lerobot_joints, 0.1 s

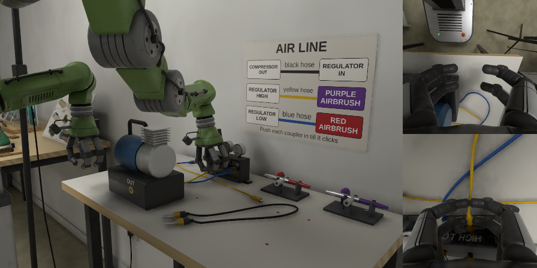R joints -28 25 17 49 133 113 89, 549 4 29, 6 -17 -98, 13 98 -16, 0, tips 18 -7 130, 18 6 130, -18 10 130, -18 -12 129. L joints 0 -61 39 122 44 -125 -46, 214 198 80, 0 0 -100, 0 100 0, 39, tips 19 28 131, 18 -28 131, -18 -28 131, -18 28 131. Torso joints 817. Base. Camera -195 -702 362, 68 70 -20, 72 -70 0
{"right_j1.pos": -28.3, "right_j2.pos": 24.9, "right_j3.pos": 16.8, "right_j4.pos": 48.9, "right_j5.pos": 132.7, "right_j6.pos": 112.6, "right_j7.pos": 88.6, "right_grip.pos": 0, "right_thumb_x.pos": 18.1, "right_thumb_y.pos": -6.8, "right_thumb_z.pos": 130.1, "right_index_x.pos": 18.4, "right_index_y.pos": 6.4, "right_index_z.pos": 130.3, "right_middle_x.pos": -18.4, "right_middle_y.pos": 10.3, "right_middle_z.pos": 129.6, "right_ring_x.pos": -18.4, "right_ring_y.pos": -11.6, "right_ring_z.pos": 129.3, "left_j1.pos": -0.3, "left_j2.pos": -60.5, "left_j3.pos": 39.0, "left_j4.pos": 122.1, "left_j5.pos": 43.9, "left_j6.pos": -125.1, "left_j7.pos": -45.8, "left_grip.pos": 31, "left_thumb_x.pos": 18.6, "left_thumb_y.pos": 27.6, "left_thumb_z.pos": 130.5, "left_index_x.pos": 18.4, "left_index_y.pos": -27.8, "left_index_z.pos": 130.6, "left_middle_x.pos": -18.4, "left_middle_y.pos": -27.8, "left_middle_z.pos": 130.7, "left_ring_x.pos": -18.4, "left_ring_y.pos": 27.9, "left_ring_z.pos": 130.7, "t1.pos": 817.2, "forward.pos": 0.0, "left.pos": 0.0, "turn_left.pos": 0.0}

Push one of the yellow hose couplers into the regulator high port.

{"right_j1.pos": -28.4, "right_j2.pos": 25.1, "right_j3.pos": 16.7, "right_j4.pos": 48.8, "right_j5.pos": 132.7, "right_j6.pos": 112.5, "right_j7.pos": 88.6, "right_grip.pos": 0, "right_thumb_x.pos": 18.1, "right_thumb_y.pos": -12.3, "right_thumb_z.pos": 128.6, "right_index_x.pos": 18.4, "right_index_y.pos": 9.9, "right_index_z.pos": 127.8, "right_middle_x.pos": -18.4, "right_middle_y.pos": 11.3, "right_middle_z.pos": 128.1, "right_ring_x.pos": -18.4, "right_ring_y.pos": -11.7, "right_ring_z.pos": 127.8, "left_j1.pos": -0.3, "left_j2.pos": -60.5, "left_j3.pos": 39.0, "left_j4.pos": 122.0, "left_j5.pos": 43.9, "left_j6.pos": -125.1, "left_j7.pos": -45.8, "left_grip.pos": 31, "left_thumb_x.pos": 18.6, "left_thumb_y.pos": 26.9, "left_thumb_z.pos": 130.5, "left_index_x.pos": 18.4, "left_index_y.pos": -27.9, "left_index_z.pos": 130.5, "left_middle_x.pos": -18.4, "left_middle_y.pos": -27.9, "left_middle_z.pos": 130.6, "left_ring_x.pos": -18.4, "left_ring_y.pos": 28.0, "left_ring_z.pos": 130.6, "t1.pos": 817.2, "forward.pos": 0.0, "left.pos": 0.0, "turn_left.pos": 0.0}
